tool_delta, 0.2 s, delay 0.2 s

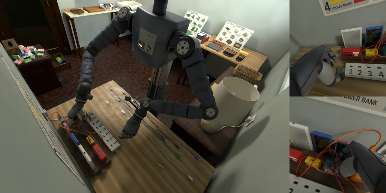R -295 750 440, 29 89 -36, -73 -4 -68, 7, tips 17 31 124, 17 62 125, 7 45 64, -10 42 57, -22 40 52. L -43 715 381, -39 92 -1, 30 14 94, 7, tips 18 -31 106, 18 -63 107, 6 -44 74, -10 -40 66, -21 -39 59. Base. Camera 856, 9 72 69, 99 -12 0

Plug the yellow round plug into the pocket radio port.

R500498473500500500508t499494500i499506500m500499507r500499508l501499505 L437491487494489508501t500501501i500500501m500500501r500500501l500500501 B500500500
